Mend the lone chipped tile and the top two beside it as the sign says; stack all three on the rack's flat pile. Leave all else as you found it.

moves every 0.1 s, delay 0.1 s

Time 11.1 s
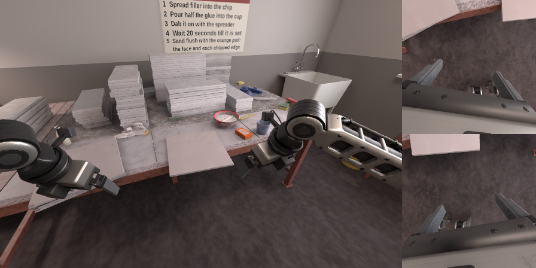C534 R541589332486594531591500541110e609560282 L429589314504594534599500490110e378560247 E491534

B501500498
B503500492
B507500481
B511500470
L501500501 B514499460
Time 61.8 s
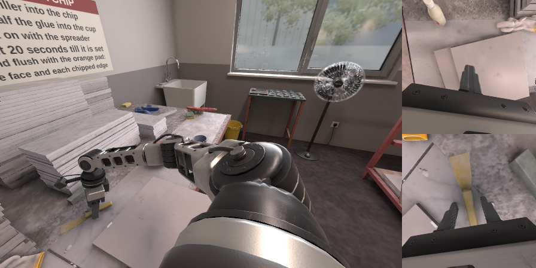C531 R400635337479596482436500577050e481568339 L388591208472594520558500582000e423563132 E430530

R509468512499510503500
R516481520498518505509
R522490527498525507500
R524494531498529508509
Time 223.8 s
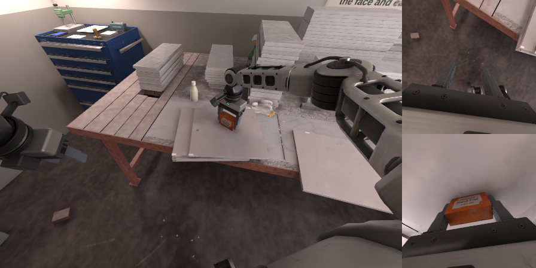C547 R528617377500600500428500570077e568540320 L416584306499594534600500504055e377557232 E483546

R492475491500496500500
R480474477500490500497e509481499
R468480463499483500500e506483499
R462486456499480500497e502487500
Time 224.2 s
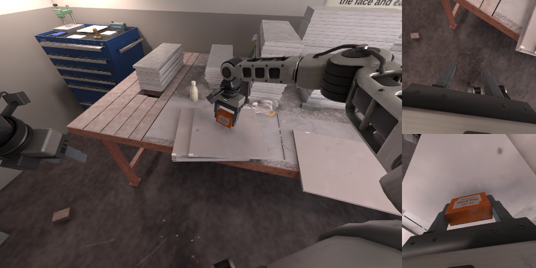C547 R522609369500600500421500561075e571535320 L416584306499594534600500504055e377557232 E483546

R462489455499480501500e497492501
R462496454499480500497e492496502
R461502455499480500500e486499503
R462510455499480500497e480503504
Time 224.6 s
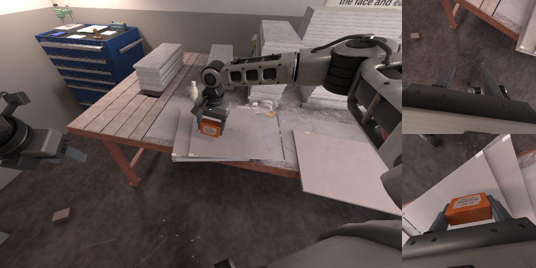C547 R506605350500600499406500535074e570531320 L416584306499594534600500504055e377557232 E483546

R463515457499481501500e476505505
R468519462499484501497e476510504 Le501502501
R475521471500487500500e479514502
R485523486500492500500e484512501
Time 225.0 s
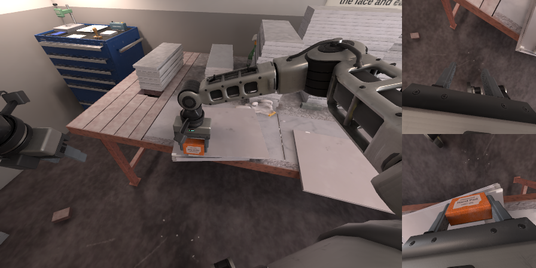C547 R491612333500600498400500509074e560533322 L416583306499594534600500504055e377557232 E483546

R494521499499497500497
R496513507
R496504509
R510500506
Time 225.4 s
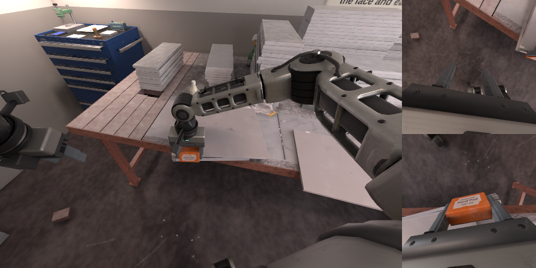C547 R488619332500600497400501504073e554538322 L416583306499594534600500504055e377557232 E483546

R520499505
R501500506
R477500507502500500500
R493499504
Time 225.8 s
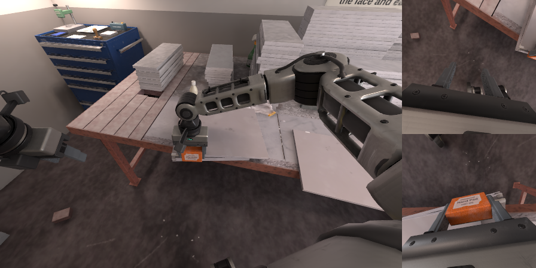C547 R488619333500600497400500505074e556538322 L416583306499594534600500504055e376557232 E483546

R522499502
R509499503501501500500e505496500
R481500505e479499501
R493499504e496499500
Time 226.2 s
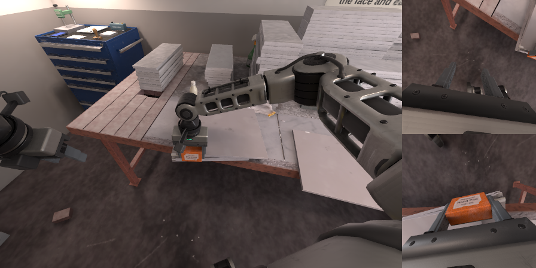C547 R488619333500600497400500506074e556539322 L416583306498594534600500504055e376557232 E483546

R521499502e521497499
R509499503e506498500
R481500505e479501501
R493499504
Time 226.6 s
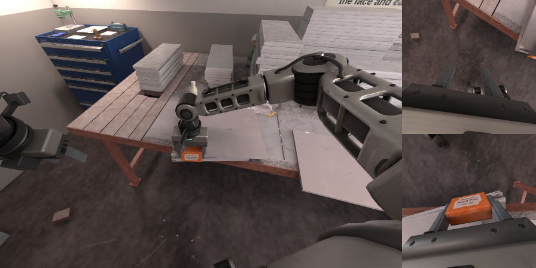C547 R488619333500600497400500506074e556539322 L416583306498594534600500504055e376557232 E483546

R521499503
R509499504
R481499506
R493499504501500500500
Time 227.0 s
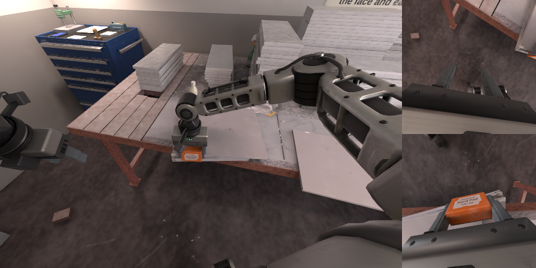C547 R488619333500600497400500506074e556539322 L416583306498594534600500504055e376557232 E483546

R522500502
R509500503
R480500505e479499501
R493499504
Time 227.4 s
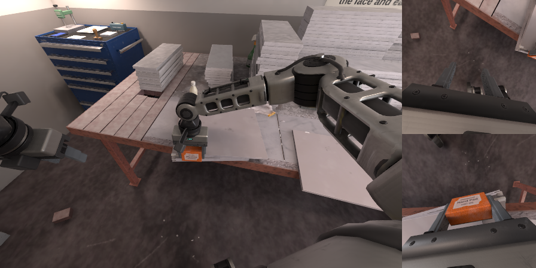C547 R488619333500600497400500506074e556539322 L416583306498594534600500504055e376557232 E483546

R522499503
R510499504
R479499505
R480499499
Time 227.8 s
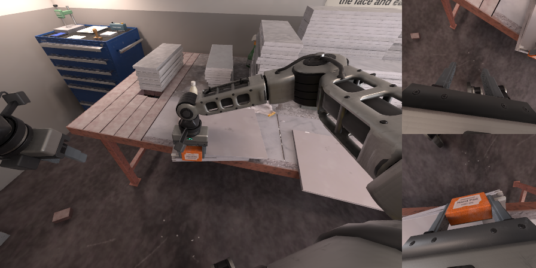C547 R488619334500600497400500506074e556539322 L416583306498594534600500504055e376557232 E483546

R504497493501498500500
R514486492
R508473496e510480501
R501465499e506478501 Le499498499
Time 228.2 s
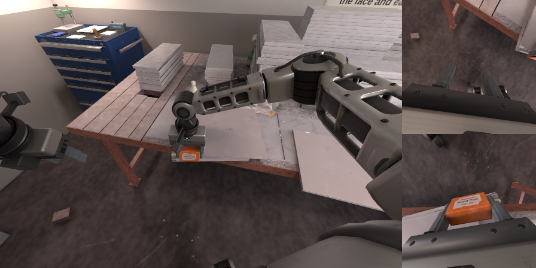C547 R488615331499600498400500505073e555538322 L416583306499594534600500504055e377557232 E483546

R500466500
R501478500
hold
hold
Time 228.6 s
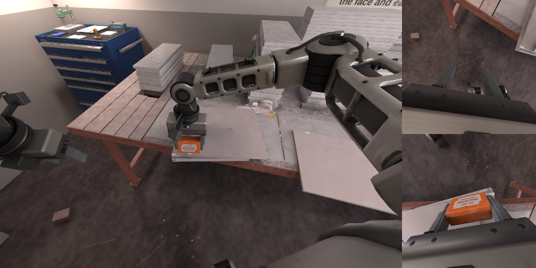C547 R489604331500600498400500505073e558531322 L416584306499594534600500504055e377557232 E483546

hold
R477512500
R455524501
R452530501
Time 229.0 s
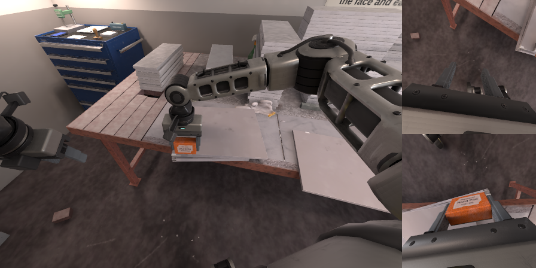C547 R483607331500600498400500505073e554532323 L416584306499594534600500504055e376557232 E483546

R462530502501499500500
R479528503e472515495
R491523504
R494513507
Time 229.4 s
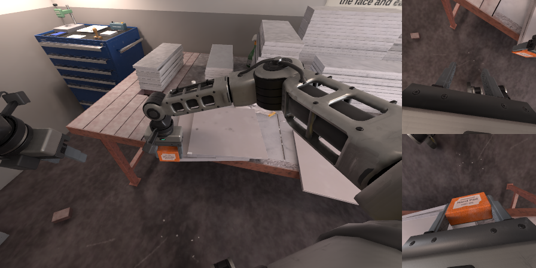C547 R470619332500600498400501504073e537540321 L416583306499594534600500504055e377557232 E483546

R496505509
R510500506
R521500503
R500500504
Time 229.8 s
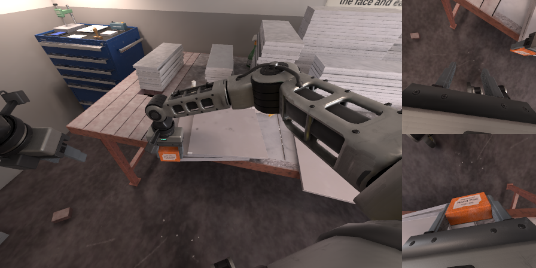C547 R471621334500600497400500504074e537542320 L416583306499594534600500504055e377557232 E483546

R476500505
R492500504
R522500503e522493505
R509499504
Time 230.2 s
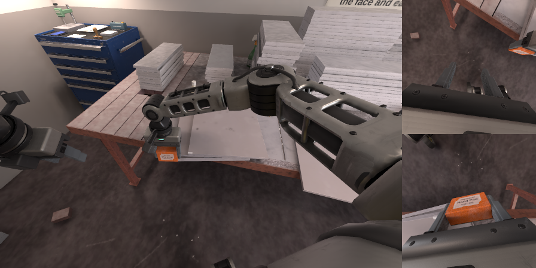C547 R470621334500600497400500504074e535543320 L416583306499594534600500504055e377557232 E483546

R481499505
R492500505
R521500503
R509499504
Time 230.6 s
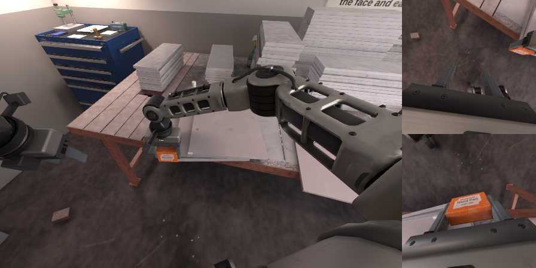C547 R470622334500600497400500504074e535543320 L416584306499594534600500504055e378557232 E483546

R481499505
R493500505e494497499
R521500503
R509499504
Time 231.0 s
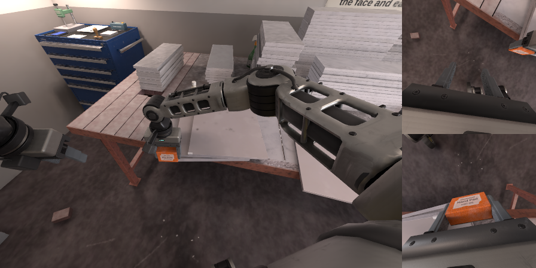C547 R470622334500600497400500504074e535543320 L416584306499594534600500504055e378557232 E483546

R481499505
R492500505
R521500504
R510499504
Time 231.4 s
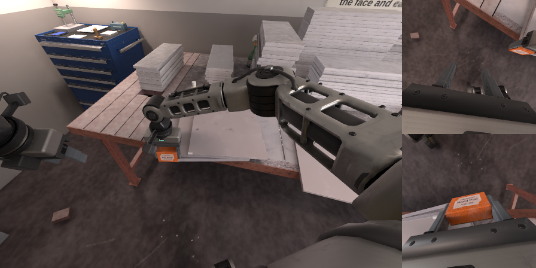C547 R470622335500600497400500504074e535544320 L416584306499594534600500504055e378557232 E483546

R481499505
R493500505e494496499
R521500504
R509499504
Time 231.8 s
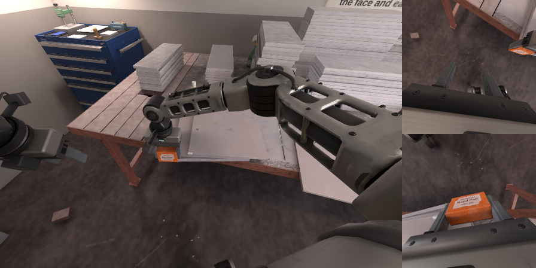C547 R470622335500600497400500504074e535544320 L416584306499594534600500504055e378557232 E483546

R479499505
R481499501
R505497496
R514485495
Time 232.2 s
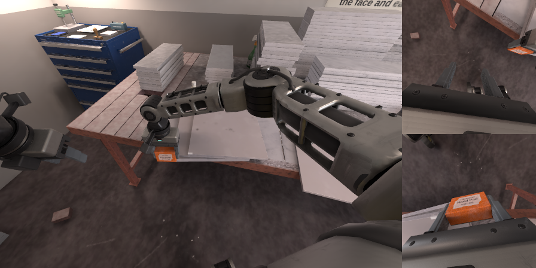C547 R467622335500600498400500504074e533544319 L416584306499594534600500504055e377557232 E483546

R507472497
R500466499e507477503
R500466500
R500478500
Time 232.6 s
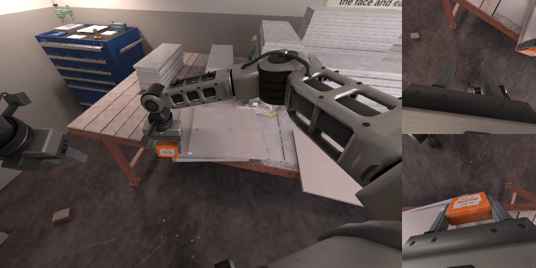C547 R470610333500600499400500504073e538537321 L416584306499594534600500504055e377557232 E483546

hold
hold
R500500500
R500500500500502500500
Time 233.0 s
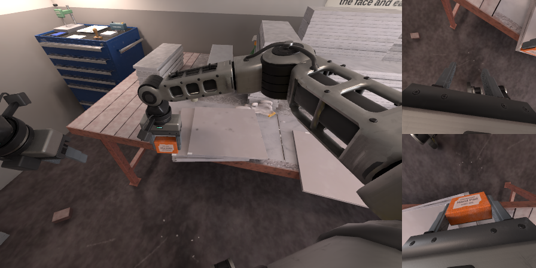C547 R470607333500600498400500504073e539534321 L416584306499594534600500504055e377557232 E483546

R499502501500513500500
R497505502500525500500
R497506503501531500500
R497505503501531500500
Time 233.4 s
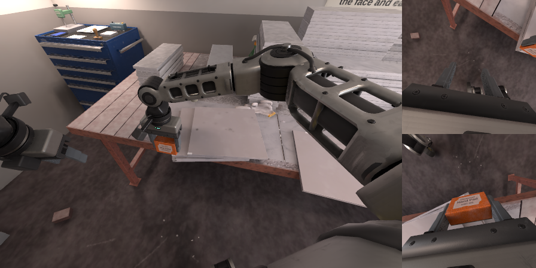C547 R469608334500600498404500528073e538535321 L416584306499594534600500504055e377557232 E483546

R497505502500531500500e496499499
R497505502500531500500
R497505503501531499500
R497506503500531499500
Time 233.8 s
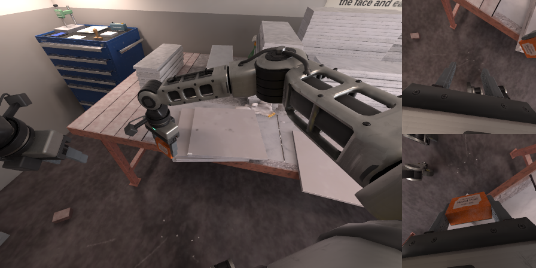C547 R468610335499600499423500564073e536536321 L416585306499594534600500504055e377557232 E483546

R497505503500531500500
R497505503500532500500
R497506502500531500500e495502499
R498507502500529500500e495500499
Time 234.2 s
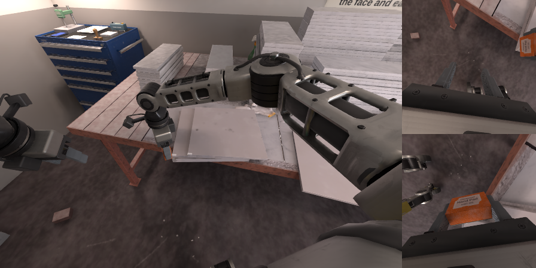C547 R466613336500600500466500594073e534538320 L416585306499594534600500504055e377557232 E483546

R498509502500527499500
R499513502500523499500
R501518500500513500500
R503519499
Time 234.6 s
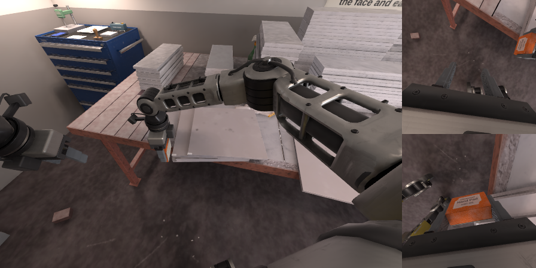C547 R466618337501600500502500600073e532540320 L416584306499594534600500504055e377557232 E483546

R507513495500501500500
R509505495
R509501509
R509501519
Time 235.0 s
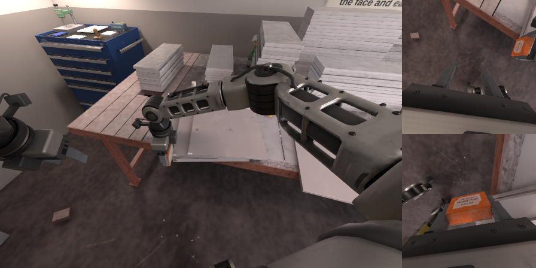C547 R467622336499600500503500600074e534542320 L416585306499594534600500504055e377557232 E483546

R507501501
R506502478e506494502
R506502493e500496501
R507501521
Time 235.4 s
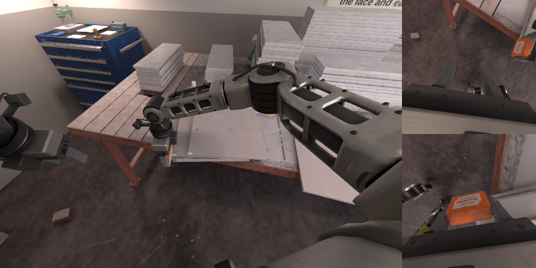C547 R468622334498600500503500600074e535542320 L416584306499594534600500504055e377557232 E483546

R507500509
R506501481
R506501493
R506501520
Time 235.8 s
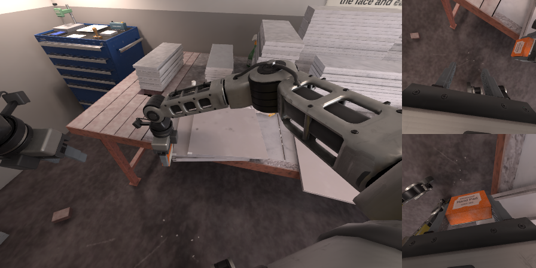C547 R468621334498600500503500600074e535541320 L416584306499594534600500504055e377557232 E483546

R506501508
R505501480e505494501
R506501493e499496501
R507501521
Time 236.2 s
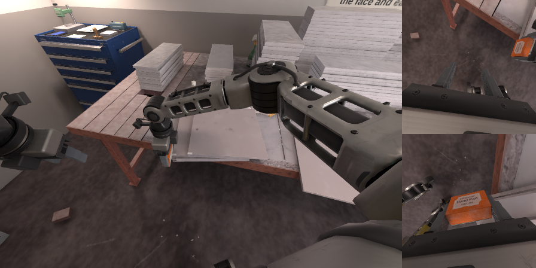C547 R468622334499600500503500600074e535542320 L416584306499594534600500504055e377557232 E483546

R506501509
R505501481
R505501493
R506501521
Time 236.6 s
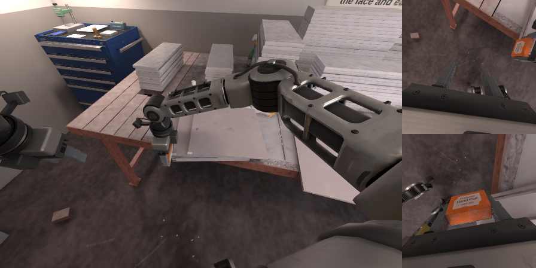C547 R468621334499600500503500600074e535541320 L416583306499594534600500504055e377557232 E483546

R506501508
R505501480e505494501
R505501493e501496500
R506501521500500498500e494501499
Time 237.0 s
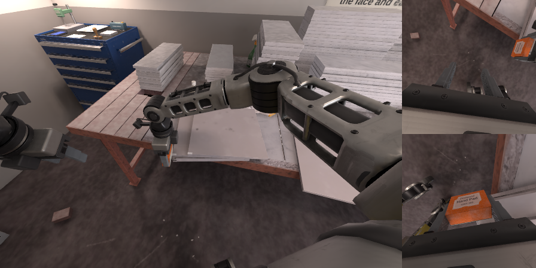C547 R468622334499600500503500600074e535542320 L416584306499594534600500504055e377557232 E483546

R506502508
R504501479
R501500482
R497497505
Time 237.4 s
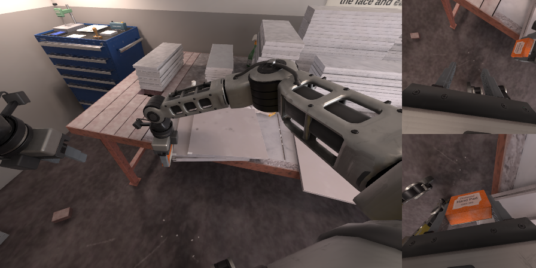C547 R468621333499600500503500600074e535541320 L416584306499594534600500504055e377557232 E483546

R495486513
R494475507
R497479502
R499492500
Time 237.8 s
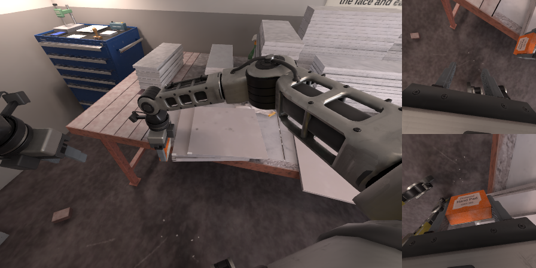C547 R466615337500600500503500600073e533539320 L416584306499594534600500504055e377557232 E483546

hold
hold
R519495499500501496500
R538492499500502493500e524486506
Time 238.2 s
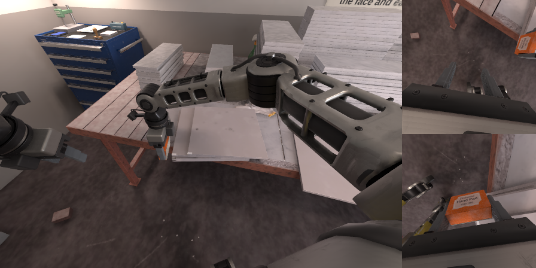C547 R467614337501600500503500600073e533538320 L416584306499594534600500504055e377557232 E483546

R540499500500503493500e524490505
R531511500499502495500e515501503
R518518499499501497500
R509517498
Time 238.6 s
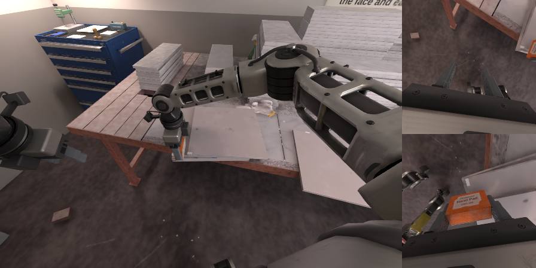C547 R482615337510600499507500600073e542535322 L416584306499594534600500504055e377557232 E483546

R507510495
R508503495
R508500509500500499500
R507501520
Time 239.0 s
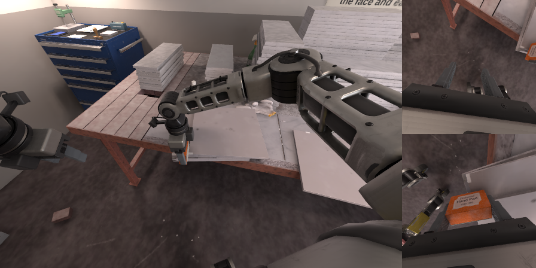C547 R484619335510600499507500600074e545537322 L416584306499594534600500504055e377557232 E483546

R504501500
R502500476
R503500493e501496500
R505500521e495500500
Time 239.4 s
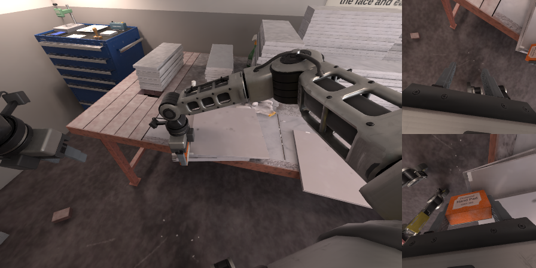C547 R485619333510600499506500600074e545537322 L416584306499594534600500504055e377557232 E483546

R504500508e499499500
R503501480e504497500
R504500494e502497500
R505500521
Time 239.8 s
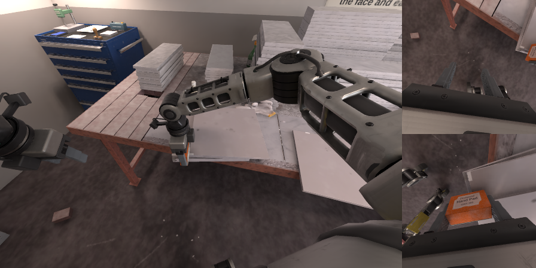C547 R485620334509600499505500600074e545537322 L416584306499594534600500504055e377557232 E483546

R504501508
R502500480
R503500493500500499500
R505500522
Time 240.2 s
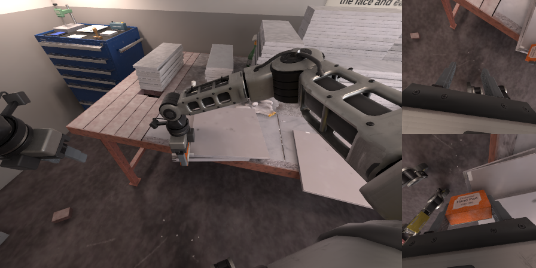C547 R485619333509600499505500600074e545537322 L416584306499594534600500504055e377557232 E483546

R504501508
R503500480
R504500493e500496500
R505500521
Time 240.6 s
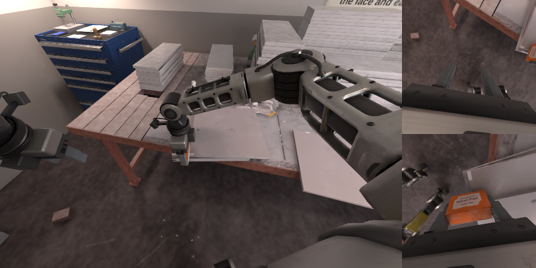C547 R485619334509600499505500600074e546537322 L416584306499594534600500504055e377557232 E483546

R504501507500501498500
R502501479
R503500494
R505500521
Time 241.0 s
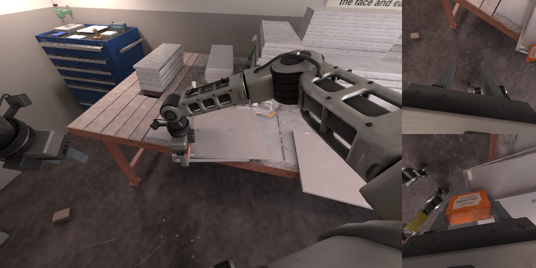C547 R485620333510600499505500600074e546538322 L416585306499594534600500504055e377557232 E483546

R504501507
R502501478e501495501
R497500483
R493497505500502499500
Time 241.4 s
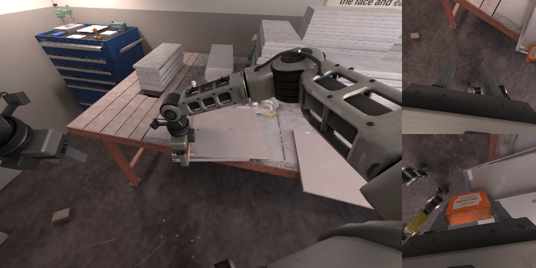C547 R485618333510600499505500600074e546536322 L416583306499594534600500504055e377556232 E483546

R491484513
R494475507
R496479502
hold
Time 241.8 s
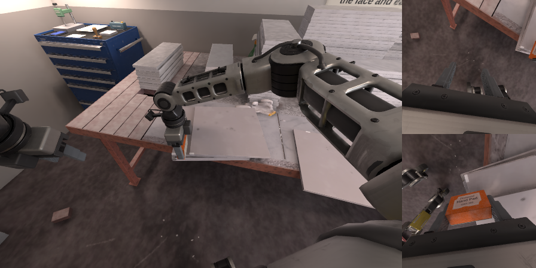C547 R482611337510599499507500600073e543533322 L416583306499594534600500504055e377557232 E483546

hold
hold
R521487500500500501500
R542475500500500503500
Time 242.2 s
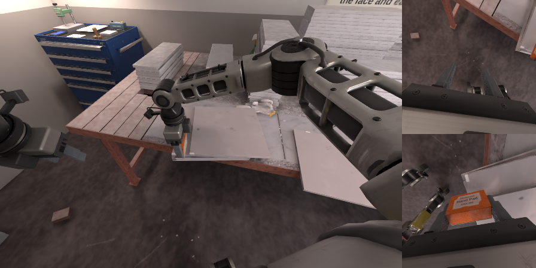C547 R483610336510599499506500600073e543532322 L416583306499594534600500504055e377557232 E483546

R552469500500501504500
R551469499500501503500e558481491
R550469499500500503500e558480485
R551470499500500503500
